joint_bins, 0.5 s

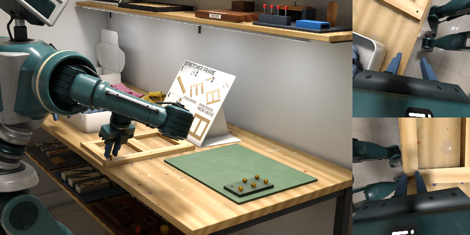R joints 62 52 -88 135 -113 64 -5, 288 -79 842, 1 42 -91, 100 -4 -1, 21. L joints 11 88 -24 125 -77 67 -60, 322 293 889, 0 -42 -91, -100 -1 0, 50. Torso joints 369. Base. Camera -669 -1429 1445, 66 70 -28, 73 -68 1

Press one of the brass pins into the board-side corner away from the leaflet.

133 126 132 132 135 134 132 60 128 128 128 128 128 128 128 115 128 128 128 128
